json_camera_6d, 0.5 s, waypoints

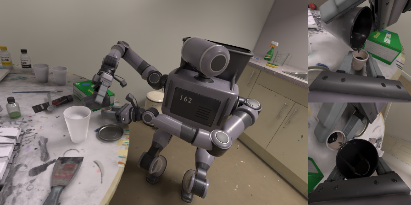R -243 0 704, -19 89 -42, 59 -24 -77, 71. L -214 40 770, -95 -8 29, 29 -42 86, 39. Camera 1218, 16 -87 -47
{"right": {"position": [-0.243, 0.000, 0.704], "rotation": [0.788, 0.392, 0.476, 0.587, -0.242, -0.773], "gripper": 0.071}, "left": {"position": [-0.214, 0.040, 0.770], "rotation": [-0.056, -0.904, -0.424, 0.294, -0.420, 0.858], "gripper": 0.039}}

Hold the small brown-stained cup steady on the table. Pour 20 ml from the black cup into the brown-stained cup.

{"right": {"position": [-0.246, 0.005, 0.705], "rotation": [0.837, 0.295, 0.460, 0.528, -0.215, -0.822], "gripper": 0.070}, "left": {"position": [-0.214, 0.040, 0.770], "rotation": [-0.057, -0.904, -0.423, 0.294, -0.420, 0.859], "gripper": 0.038}}
